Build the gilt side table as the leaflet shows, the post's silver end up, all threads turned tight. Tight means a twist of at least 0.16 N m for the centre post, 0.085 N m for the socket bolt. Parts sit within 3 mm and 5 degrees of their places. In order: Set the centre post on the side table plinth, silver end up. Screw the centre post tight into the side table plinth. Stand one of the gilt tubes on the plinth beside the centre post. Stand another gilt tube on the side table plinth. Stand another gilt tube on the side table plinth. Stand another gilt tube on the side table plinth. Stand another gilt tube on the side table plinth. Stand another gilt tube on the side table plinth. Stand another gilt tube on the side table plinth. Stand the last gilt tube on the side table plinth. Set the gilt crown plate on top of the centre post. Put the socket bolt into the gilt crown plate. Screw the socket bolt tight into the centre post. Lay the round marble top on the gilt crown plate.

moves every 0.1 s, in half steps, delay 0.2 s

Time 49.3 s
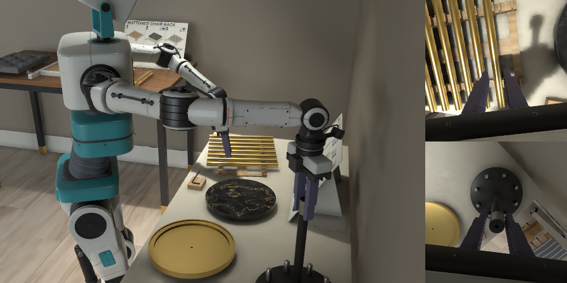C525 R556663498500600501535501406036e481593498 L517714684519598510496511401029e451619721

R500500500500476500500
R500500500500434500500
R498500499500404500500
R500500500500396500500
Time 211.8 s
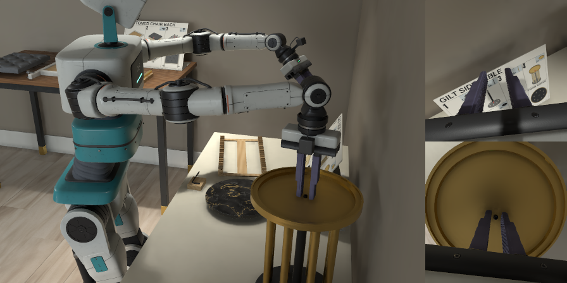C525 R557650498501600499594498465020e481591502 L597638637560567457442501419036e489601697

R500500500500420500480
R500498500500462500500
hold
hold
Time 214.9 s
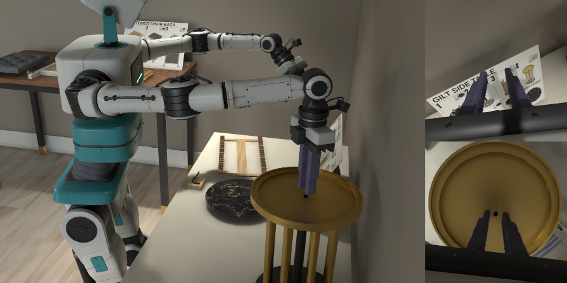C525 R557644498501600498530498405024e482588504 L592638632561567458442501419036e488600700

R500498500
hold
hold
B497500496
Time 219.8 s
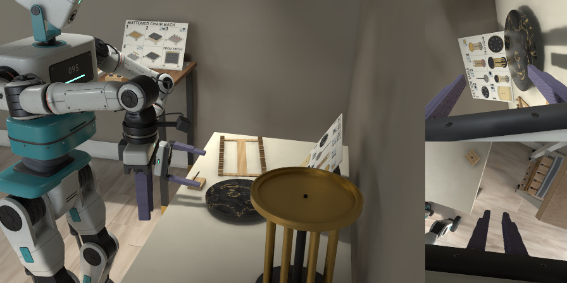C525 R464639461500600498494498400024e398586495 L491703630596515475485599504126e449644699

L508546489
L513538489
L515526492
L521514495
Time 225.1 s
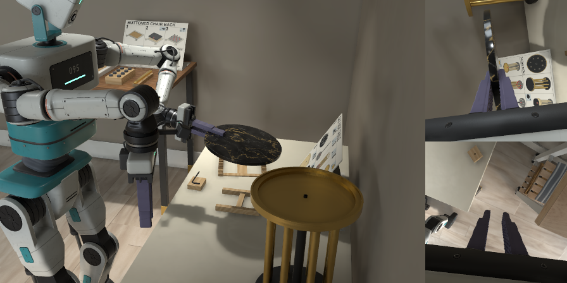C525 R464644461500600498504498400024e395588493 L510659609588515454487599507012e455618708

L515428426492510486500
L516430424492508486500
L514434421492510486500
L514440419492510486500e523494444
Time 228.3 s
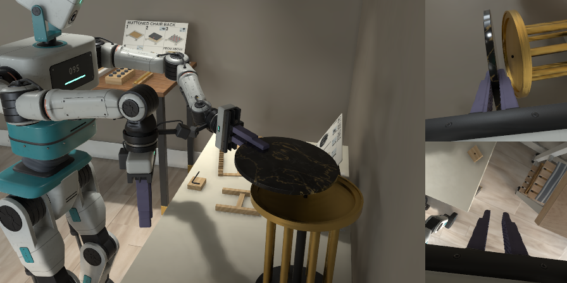C525 R463644461500600498504498400024e395588493 L534633525563509423494600507012e468610647

L497508501495498497500
L493516496495502497500
L491514495
L494508499
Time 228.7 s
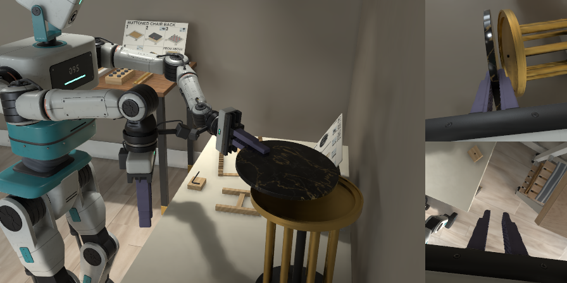C525 R463644461500600498504498400024e395588493 L535637526563512423492599509012e468611647

L497502501491498491500
L496502500
L494498499487500491500
L493500501483500489500
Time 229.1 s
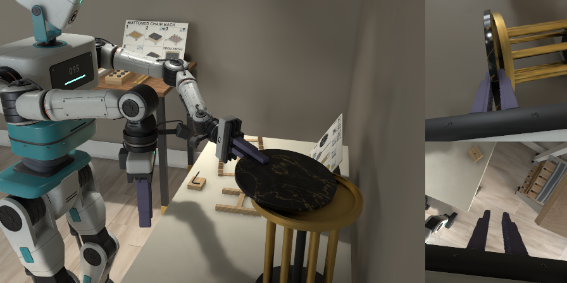C525 R463644461500600498504498400024e395588493 L535643525563513423492599510012e467615646

L495500502485500490500e492522502
L495498502487500491500e493512501
L495498502487500491500e488530500
L495502502496498498524e487538502
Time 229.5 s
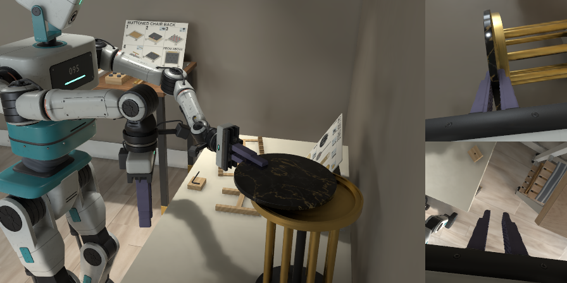C525 R463644461500600498504498400024e395588493 L534645525563503422498600502012e466623646

Le492520507
L495502502
hold
hold
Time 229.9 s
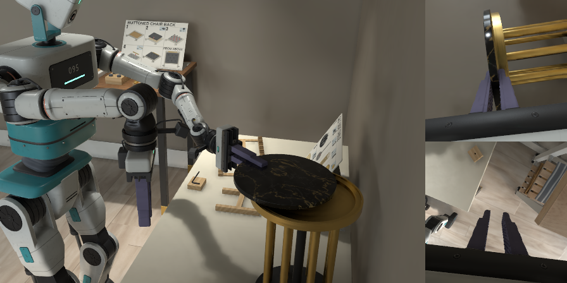C525 R463643461500600498504498400024e395588492 L534646525563501423499600501013e464627645

hold
R500500500 L493504508
L479502525
L469502540
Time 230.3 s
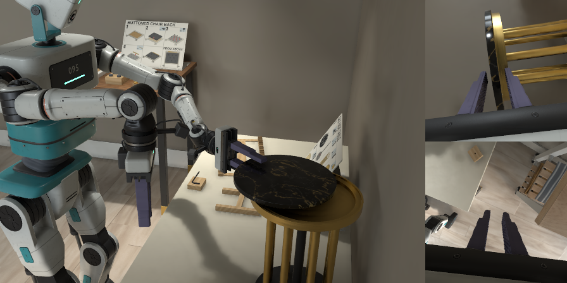C525 R463643461500600498504498400024e395588492 L534646526563500423500600500036e464628646

L466502545
L465502543
L466504541
L472512535
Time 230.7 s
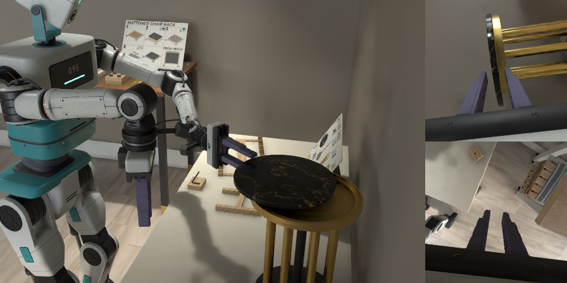C525 R463643462500600498504498400024e395588492 L527646534564500423500600500036e466628656

L481526522e496510523
L491530509500502500500
L496518503
hold
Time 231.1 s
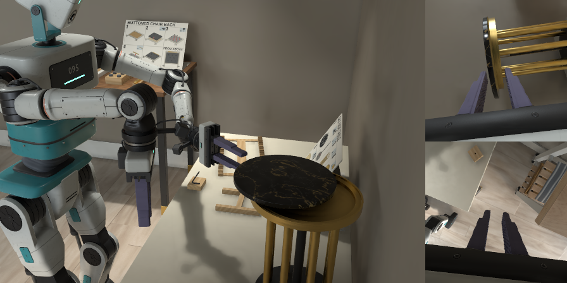C525 R463643462500600498504498400024e395588492 L521650540563500423500600500036e466630664

hold
L514500487
L525500475
L522500473500498500500
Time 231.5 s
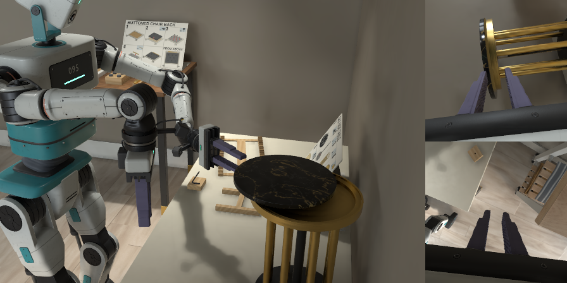C525 R463643462500600498504498400024e395588492 L522651540563500422500600500036e465631664

L517500477
L516500479
L520500479500500500500
L519500478
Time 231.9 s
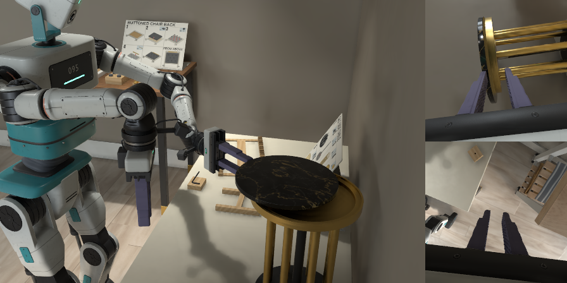C525 R463643462500600498504498400024e395588492 L526651535564500423500600500036e465632658

L519500478
L519500478
L519500478
L517500477
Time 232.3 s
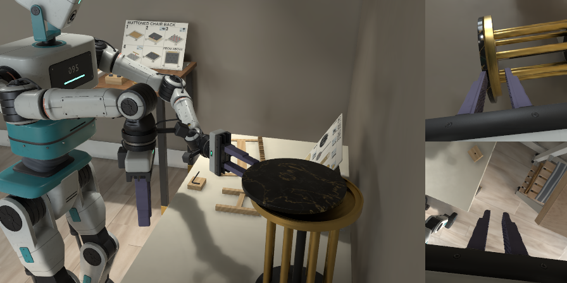C525 R463643462500600498504498400024e395588492 L530651531563500423500600500036e464632652

L516502479
L517504482
L516506484
L515506485
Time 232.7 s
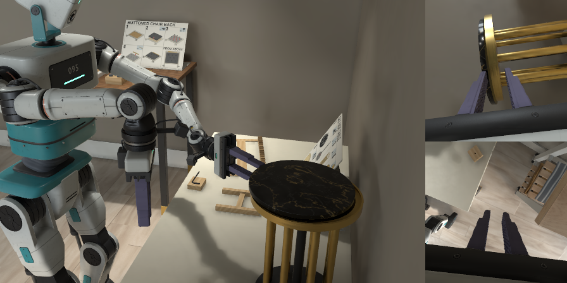C525 R463643462500600498504498400024e395588492 L533650526563499423500600499036e462633646

L512504486
L510502485
L508500489
L507498495
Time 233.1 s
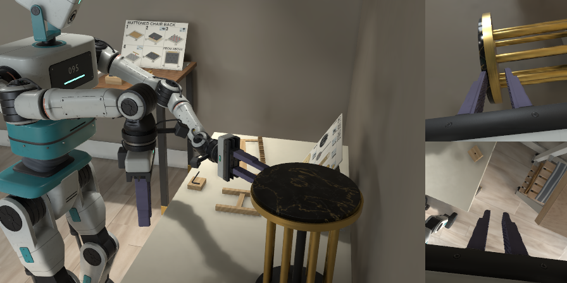C525 R463643462500600498504498400024e395588492 L536651523563500422500600500036e461633641

L500500500
L486498517e513492530
L468500537
L462500550
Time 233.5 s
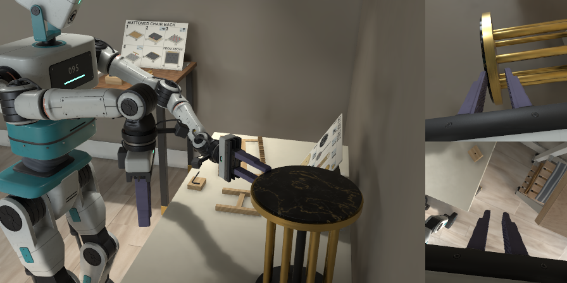C525 R463643461500600498504498400024e395588492 L536651523563500423500600500036e460633639

L459502550
L459502550
L463500546
L478500529
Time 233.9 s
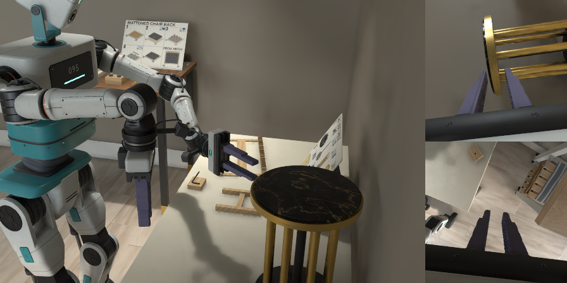C525 R463643461500600498504498400024e395588492 L528651533564500423500600500036e464632653

hold
hold
L498500499
hold
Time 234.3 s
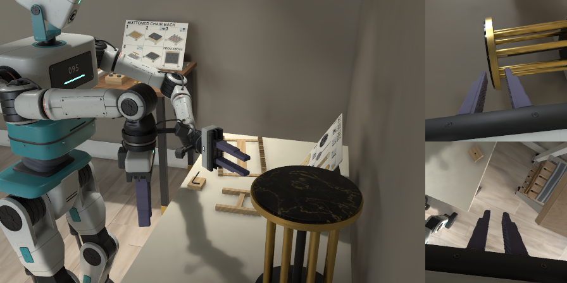C525 R463643462500600498504498400024e395588492 L524651538564500423500600500036e465632661

hold
hold
hold
hold
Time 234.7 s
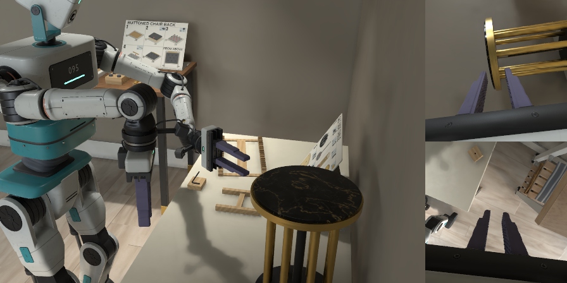C525 R463643461500600498504498400024e395588492 L523651538563500423500600500036e464632661

hold
hold
hold
hold
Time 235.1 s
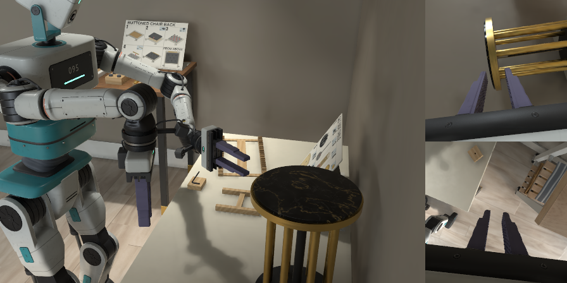C525 R463643461500600498504498400024e395588492 L524651538563500423500600500036e464633661

hold
hold
hold
hold
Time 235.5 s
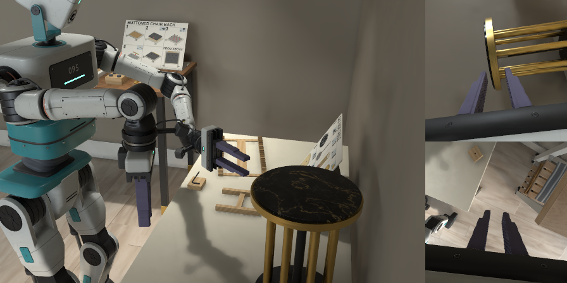C525 R463643461500600498504498400024e395588492 L524651538563500423500600500036e464633661

done
